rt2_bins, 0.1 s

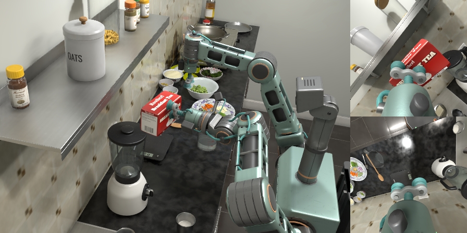R 524 -383 463, 0 0 -100, 5 100 0, 40. L 493 55 606, 96 -27 0, -12 -42 -90, 0. Camera 264 1067 1257, 17 -82 -55, -97 -25 6

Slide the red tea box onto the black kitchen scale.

0 123 147 131 128 128 117 0 126 111 112 128 128 123 255
